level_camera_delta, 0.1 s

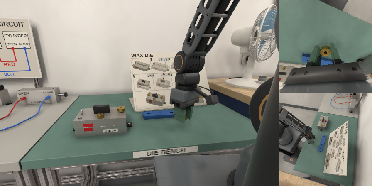R 155 225 441, 0 100 0, -80 0 -60, 29. Base. Camera 276, 0 30 95, 100 1 0

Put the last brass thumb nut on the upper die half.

R457484500499486500471 B500500500
